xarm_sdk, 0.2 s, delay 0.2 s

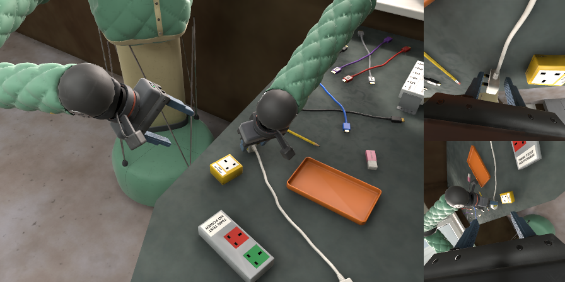R 843 38 239, -24 66 -71, 24 -67 -71, 70. L 726 240 35, -44 -9 -90, 19 -98 1, 45. Camera 1445 14 769, -71 11 -69, 18 98 -3
right.set_servo_cartesian([843.2, 37.7, 238.8, -135.0, -0.1, 19.9])
right.set_gripper_position(541)
left.set_servo_cartesian([726.2, 240.2, 35.1, 179.5, 26.5, 10.8])
left.set_gripper_position(348)

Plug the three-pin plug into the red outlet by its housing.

right.set_servo_cartesian([843.1, 37.7, 238.9, -135.1, -0.1, 19.8])
left.set_servo_cartesian([726.3, 240.5, 35.5, 179.4, 26.6, 10.7])
left.set_gripper_position(50)
